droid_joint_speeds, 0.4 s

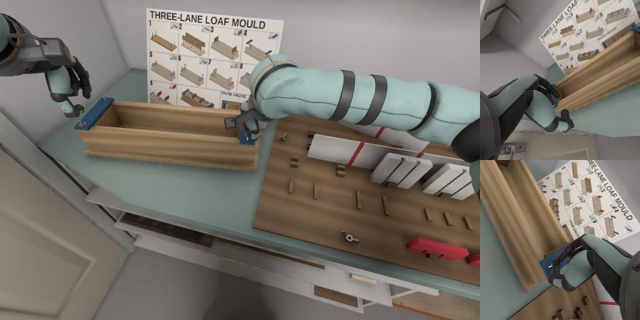R joints 92 43 -69 103 84 -92 95, 546 -21 115, 0 0 -100, 97 25 0, 6, tips 14 26 91, 15 50 92, 5 38 53. L joints 119 92 -84 126 112 -94 100, 468 261 250, 0 0 -100, -99 -17 0, 16, tips 14 -19 91, 14 -59 91, 5 -37 62. Torso joints 210. Base. Head 0 40. Camera 164 1 468, 65 0 -76, 0 -100 0

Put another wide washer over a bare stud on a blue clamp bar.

[-0.03, -0.01, -0.01, 0.00, -0.05, 0.03, 0.00, 1.00, 0.000, 0.000, 0.000, 0.000, 0.000, 0.000, 0.000, 0.000, 0.000, 0.00, 0.00, 0.00, 0.00, 0.00, 0.00, 0.00, 0.79, 0.000, 0.000, 0.000, 0.000, 0.000, 0.000, 0.000, 0.000, 0.000, 0.000, 0.000, 0.000, 0.000, 0.00, 0.00]
